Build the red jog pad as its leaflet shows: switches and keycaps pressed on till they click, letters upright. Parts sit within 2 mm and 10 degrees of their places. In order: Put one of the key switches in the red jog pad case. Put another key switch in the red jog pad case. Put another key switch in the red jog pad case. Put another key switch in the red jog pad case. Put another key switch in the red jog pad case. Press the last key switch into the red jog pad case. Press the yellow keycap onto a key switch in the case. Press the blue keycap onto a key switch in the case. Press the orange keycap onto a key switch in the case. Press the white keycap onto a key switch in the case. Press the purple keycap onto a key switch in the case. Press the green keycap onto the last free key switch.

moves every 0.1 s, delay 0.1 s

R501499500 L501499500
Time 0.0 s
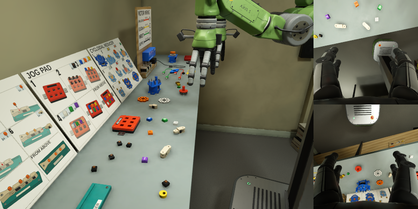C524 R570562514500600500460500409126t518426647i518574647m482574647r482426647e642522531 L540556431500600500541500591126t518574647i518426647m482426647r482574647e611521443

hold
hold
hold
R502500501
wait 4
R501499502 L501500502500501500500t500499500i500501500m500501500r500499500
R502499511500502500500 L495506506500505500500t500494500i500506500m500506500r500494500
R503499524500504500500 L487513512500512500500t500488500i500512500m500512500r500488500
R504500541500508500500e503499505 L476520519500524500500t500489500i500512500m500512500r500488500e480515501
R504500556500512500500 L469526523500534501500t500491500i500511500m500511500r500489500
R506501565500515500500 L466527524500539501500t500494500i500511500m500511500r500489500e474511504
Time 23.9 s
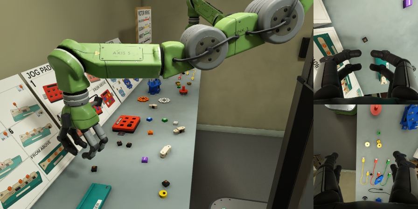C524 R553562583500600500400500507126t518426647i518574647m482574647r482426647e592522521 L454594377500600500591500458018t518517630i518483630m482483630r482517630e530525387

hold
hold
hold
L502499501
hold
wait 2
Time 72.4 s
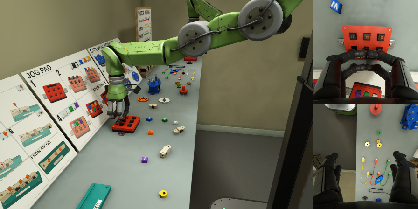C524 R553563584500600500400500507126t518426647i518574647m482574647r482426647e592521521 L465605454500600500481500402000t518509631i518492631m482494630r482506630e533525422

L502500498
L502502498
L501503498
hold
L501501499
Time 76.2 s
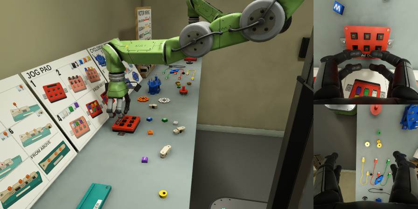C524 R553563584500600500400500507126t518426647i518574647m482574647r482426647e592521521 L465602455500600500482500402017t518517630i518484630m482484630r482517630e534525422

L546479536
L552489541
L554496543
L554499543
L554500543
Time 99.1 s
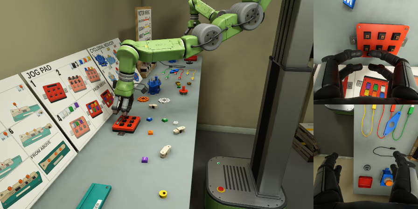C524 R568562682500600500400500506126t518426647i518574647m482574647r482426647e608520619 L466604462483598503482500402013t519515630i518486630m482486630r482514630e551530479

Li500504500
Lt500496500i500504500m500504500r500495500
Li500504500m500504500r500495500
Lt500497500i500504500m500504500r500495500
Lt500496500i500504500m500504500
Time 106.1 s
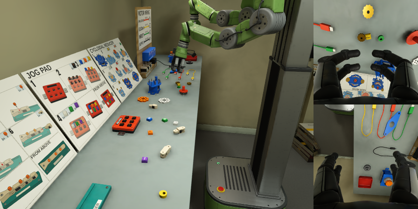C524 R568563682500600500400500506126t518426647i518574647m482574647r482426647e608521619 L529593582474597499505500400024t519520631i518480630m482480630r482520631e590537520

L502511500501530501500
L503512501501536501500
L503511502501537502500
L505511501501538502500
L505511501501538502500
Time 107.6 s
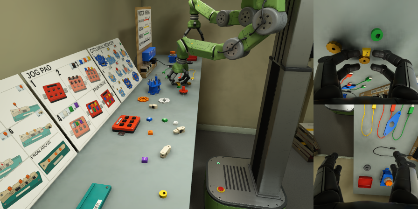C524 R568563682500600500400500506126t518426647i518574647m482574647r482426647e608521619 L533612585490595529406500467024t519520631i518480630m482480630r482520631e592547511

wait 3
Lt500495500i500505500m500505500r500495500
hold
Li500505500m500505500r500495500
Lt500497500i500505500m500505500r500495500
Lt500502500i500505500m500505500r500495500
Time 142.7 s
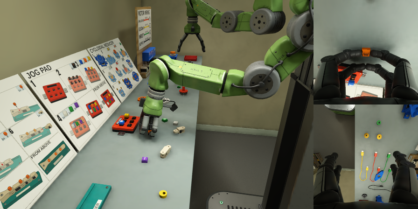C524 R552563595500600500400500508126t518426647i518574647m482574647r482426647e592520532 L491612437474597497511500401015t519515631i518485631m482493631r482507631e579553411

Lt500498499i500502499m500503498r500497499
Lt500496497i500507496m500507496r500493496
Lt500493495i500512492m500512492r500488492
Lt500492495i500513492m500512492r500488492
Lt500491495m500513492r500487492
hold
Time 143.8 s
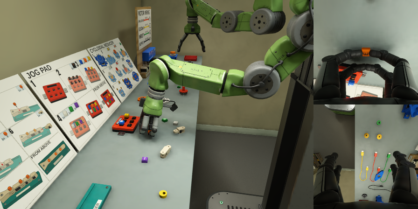C524 R553563595500600500400500508126t518426647i518574647m482574647r482426647e592520532 L491612437474597497511500401012t519514631i518486631m482495630r482505630e579553411

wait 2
L500491500
L499480500500498500500
L495469501500488500500
L490465503500476500500
L483471507500468500500
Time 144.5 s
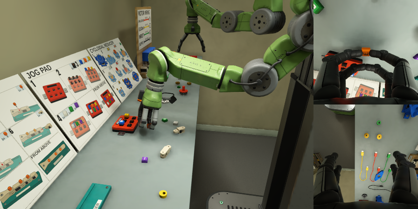C524 R553562595500600500400500508126t518426647i518574647m482574647r482426647e592520532 L490603437475597494522500402012t519514631i518486631m482495630r482505630e578551412

L479482509500464500500
L477491510500462500500
L478495511500462500500
L479498511500462500500
L479499512500463500500
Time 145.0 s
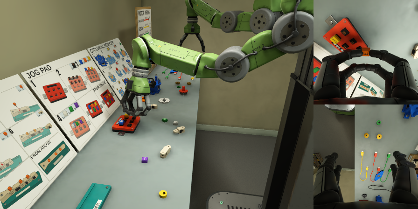C524 R552563595500600500400500508126t518426647i518574647m482574647r482426647e592520532 L479597442484597480577500436012t519514631i518486631m482495630r482505630e561543421

L480501512500468501500
L481502512501473501500
L485502510501481501500
L489500507501488500500
L495500503501494500500
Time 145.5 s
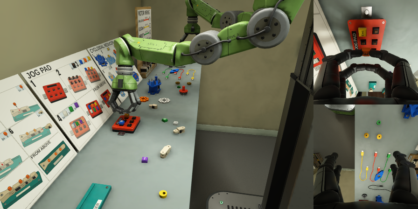C524 R552563595500600500400500508126t518426647i518574647m482574647r482426647e592520532 L469598448495596474598499479012t519514631i518486631m482495630r482505630e543532430

hold
hold
hold
hold
L500500499
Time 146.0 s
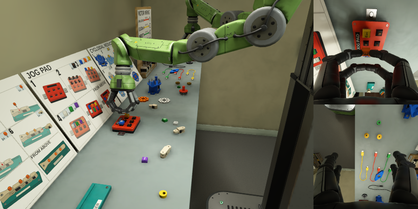C524 R553562595500600500400500508126t518426647i518574647m482574647r482426647e592520532 L468598449496597475598500482012t519514631i518486631m482495630r482505630e540531431

hold
hold
hold
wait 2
L501502499500501500500
L501505498
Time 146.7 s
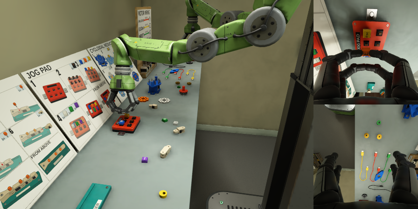C524 R553562595500600500400500508126t518426647i518574647m482574647r482426647e592520532 L468598449496597475598500482012t519514631i518486631m482495630r482505630e540531431

L501508498500501500500
L501509498
L501509499
L501507499
L501504499
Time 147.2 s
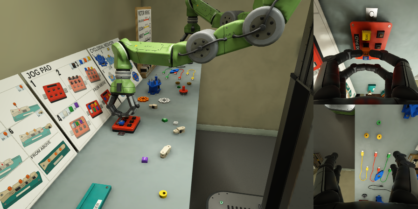C524 R552563595500600500400500508126t518426647i518574647m482574647r482426647e592520532 L468602448496597474598499481012t519514631i518486631m482495630r482505630e540532431

L501502499
hold
hold
hold
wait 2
L501501499
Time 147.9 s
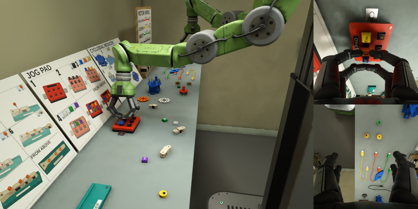C524 R552563595500600500400500508126t518426647i518574647m482574647r482426647e592520532 L468604448495597475598500481012t519514631i518486631m482495630r482505630e540532431

L501502499
L501503498
L500503498
L501503499
hold
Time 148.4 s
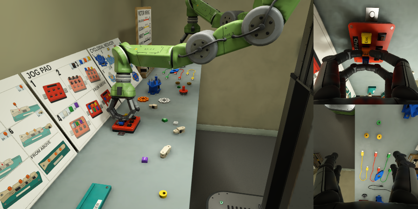C524 R552563595500600500400500508126t518426647i518574647m482574647r482426647e592520532 L468605448495597474598500481012t519514631i518486631m482495630r482505630e540532431

L501501499
hold
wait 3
L501503499
L501505499t500491496i501514492
L501507499
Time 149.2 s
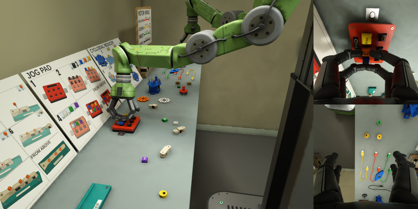C524 R553563595500600500400500508126t518426647i518574647m482574647r482426647e592520532 L468606448495597475598500481012t519514631i518486631m482495630r482505630e540532431

L501508499
L501507499
hold
hold
L502503499
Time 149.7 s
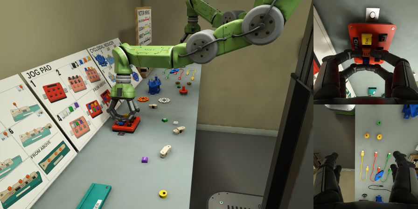C524 R553562595500600500400500508126t518426647i518574647m482574647r482426647e592520532 L468606448495597475598500480012t519515631i518486630m482495630r482505630e539532431

L502499499t500493497i501510495m500510495r500491495
Lt500498499i500504499m500504499r500497499
L501499499t500501500i500500499m500499500r500501500
Lt500502500i500499500
Lt500502500i500498500m500498499r500501499
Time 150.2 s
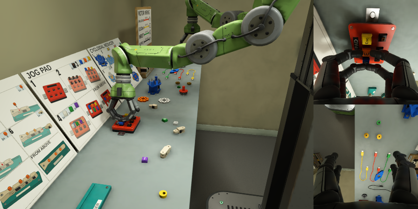C524 R552563595500600500400500508126t518426647i518574647m482574647r482426647e592520532 L468606448495597475598500481013t519515631i518486630m482494631r482507631e540532431

Lt500503499i500497499m500498499r500502499
Lt500505500i500494500m500493500r500507500
Lt500503500m500490500r500510500
Lt499500500i500498500
Li500501500
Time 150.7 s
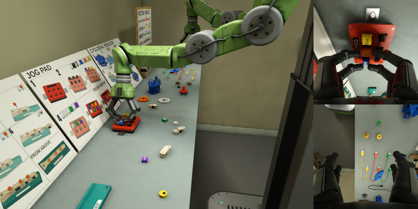C524 R552563595500600500400500508126t518426647i518574647m482574647r482426647e592520532 L468606448495597475598500481024t519520631i518480630m482486630r482514630e540532431

Lt500498500
hold
hold
L501489499t500502500i500499500m500498500r500503500
L505478499500502501500
L520471501500508501500
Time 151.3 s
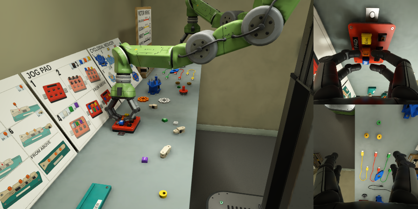C524 R552563595500600500400500508126t518426647i518574647m482574647r482426647e592520532 L468605448495597474598499481021t519518631i518482630m482482630r482518630e540532431

L540472501500516500500
L554479502500524500500
L562489503499530499500
L564497504499532499500
L563500504499531499500
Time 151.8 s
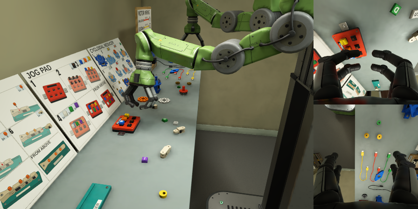C524 R553562595500600500400500508126t518426647i518574647m482574647r482426647e592520532 L488593450486596478587502450023t519520631i518481630m482480630r482520630e562539424

L557501503499527499500
L549501503499521498500
L536501502500513498500
L524501501500507499500
L512500500
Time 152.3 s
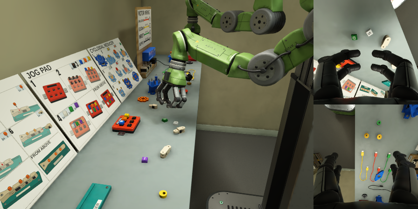C524 R553562595500600500400500508126t518426647i518574647m482574647r482426647e592520532 L514593452478596485559501419023t519520631i518481630m482480630r482520630e585544412

L505500500500501499500
hold
hold
hold
L501503499500505501500
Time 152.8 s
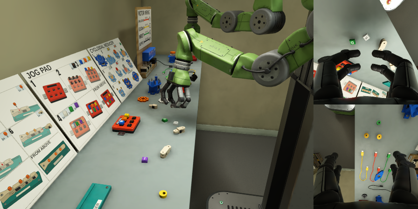C524 R552563595500600500400500508126t518426647i518574647m482574647r482426647e592520532 L517593453478597485557500418023t519520631i518481630m482480630r482520630e586544410

L500508500499511501500
L500512501499520502500
L500513503499527504500
L501514503499532505500
L501514504499534505500
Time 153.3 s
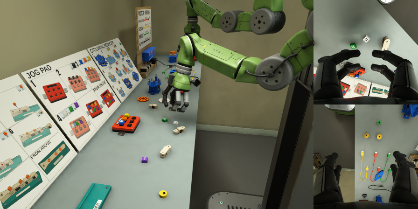C524 R552563595500600500400500508126t518426647i518574647m482574647r482426647e592520532 L516597454473596490534500406023t519520631i518481630m482480630r482520630e589547408

L502515503500535505500
L502516503501533505500
L502519502501526504500
L502520501501518503500
L501518500500510502500
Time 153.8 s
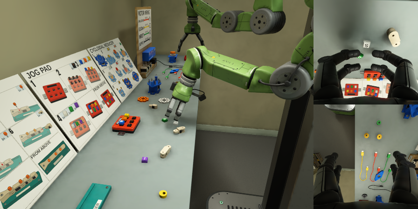C524 R553562595500600500400500508126t518426647i518574647m482574647r482426647e592520532 L517606457465593508478500402023t519520631i518481630m482480630r482520630e597550401

L501514500
L501508500
L501503499
hold
hold
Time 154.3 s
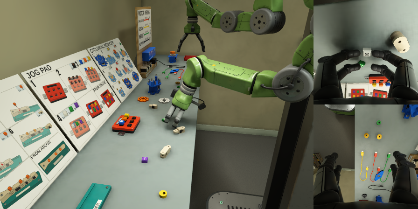C524 R552563595500600500400500508126t518426647i518574647m482574647r482426647e592520532 L517612457464593511469499405023t519520631i518481630m482480630r482520630e598551400

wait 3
L500499498501498500500
L500499497501496499500
L500500497
L500500498500499500500
hold
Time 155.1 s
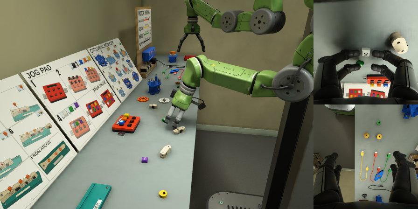C524 R552563595500600500400500508126t518426647i518574647m482574647r482426647e592520532 L516612457464593510473500404023t519520631i518481630m482480630r482520630e598551401

hold
Lt500496500i500502500m500503500r500498500
Lt500494500i500504500m500505500r500496500
Lt500494500
Lt500496500i500504501m500505500r500496501
Lt500497500i500504500m500505500r500496500
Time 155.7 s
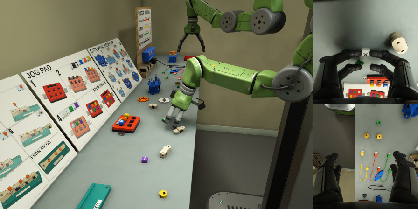C524 R552563595500600500400500508126t518426647i518574647m482574647r482426647e592520532 L516612456464593510473500404015t519515631i518484630m482484631r482517630e598551401

Lt500503500i500499500m500505500r500495500
Li500499500m500505500r500495500
Lm500505500r500495500
Lm500505500r500495500
Lm500505500r500495500
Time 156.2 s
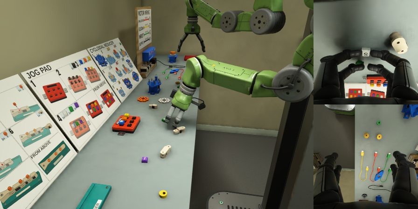C524 R552563595500600500400500508126t518426647i518574647m482574647r482426647e592520532 L516612456464593510473500404017t519517631i518484631m482491631r482511631e598551401

Lr500495500
Lt500498499i500501499m500501499r500499499
Lt500494498i500507497m500505496r500495496
Lt500496500i500502500m500502500r500497500
Lm500502500
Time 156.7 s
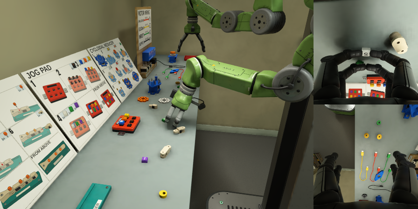C524 R552563595500600500400500508126t518426647i518574647m482574647r482426647e592520532 L516612456464593510473500404013t519514630i518486630m482495630r482507630e598551401

Lt500497499i500504498m500504498r500496498
Lt500494497i500509495m500509494r500491494
Lt500492495i500513493m500513491r500488491
Lm500512492
Lt500491495i500514493m500513492r500488492
Lt500492496i500512494m500511493r500490494
Lt500495498i500508496m500508496r500493496
Lt500496498i500507497m500506497r500494497
